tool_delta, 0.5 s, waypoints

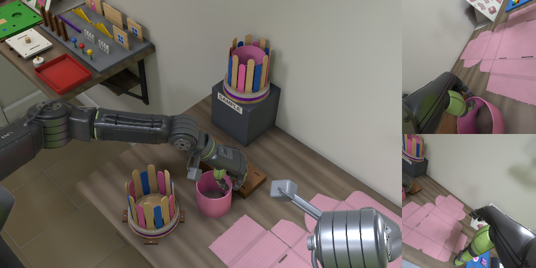R 219 617 321, 0 100 0, 71 0 70, 96, tips 15 -12 123, 21 106 124, 4 106 125, -13 107 122, -28 104 102. L 74 927 679, 5 100 0, -100 5 -4, 1, tips 15 -35 124, 16 -57 126, 6 -44 74, -10 -40 66, -22 -39 60. Base. Camera 1015, 0 73 68, 100 0 0

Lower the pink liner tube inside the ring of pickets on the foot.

R500500500 L499500502500500500499t501496500i501505499m500500500r500500500l500500500 B500500500
